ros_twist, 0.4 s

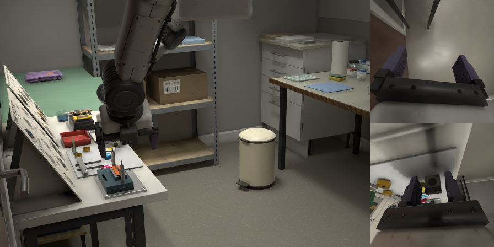R 386 -315 33, -16 33 -93, -90 -43 0, 48. L 181 394 274, 12 -54 -83, -96 -29 5, 94. Base. Camera -18 1306 601, 8 -95 -30, -100 -7 -4

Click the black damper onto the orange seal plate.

right_twist: {linear: {x: 0.000, y: 0.001, z: 0.001}, angular: {x: 0.00, y: 0.01, z: 0.00}}
right_gripper: {position: 0.000}
left_twist: {linear: {x: 0.000, y: 0.000, z: 0.000}, angular: {x: 0.00, y: 0.00, z: 0.00}}
left_gripper: {position: 0.094}
cmd_vel: {linear: {x: 0.000, y: 0.000}, angular: {z: 0.000}}
